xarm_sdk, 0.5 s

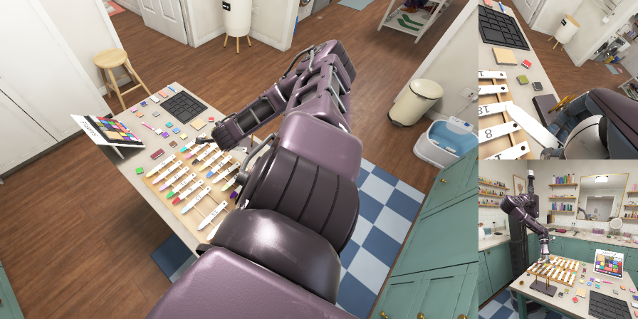R 315 -462 112, 5 -1 -100, 29 -96 2, 14, tips 13 26 105, 20 52 106, 5 52 106, -8 35 47, -18 35 42. Base. Head -64 56. Camera 82 -67 706, 24 -50 -83, -90 -44 0
arm.set_servo_cartesian([314.6, -461.8, 111.7, 178.8, -2.9, 16.8])
arm.set_gripper_position(144)
arm.move_thumb(12.7, 25.8, 104.7)
arm.move_index(20.2, 52.4, 105.5)
arm.move_middle(5.2, 51.7, 105.5)
arm.move_ring(-8.0, 35.2, 47.1)
arm.move_little(-18.4, 35.2, 42.4)
base.move(0.0, 0.0, 0.0)
head.move(-64.2, 55.9)

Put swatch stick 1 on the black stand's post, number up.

arm.set_servo_cartesian([318.2, -542.3, 113.8, 178.7, -2.5, -5.6])
arm.set_gripper_position(2)
arm.move_thumb(13.7, 37.3, 101.9)
arm.move_index(18.7, 46.8, 103.4)
arm.move_middle(4.7, 45.9, 103.8)
arm.move_ring(-8.1, 34.5, 47.8)
arm.move_little(-18.1, 35.2, 42.3)
base.move(0.0, 0.2, 0.0)
head.move(-64.1, 55.9)
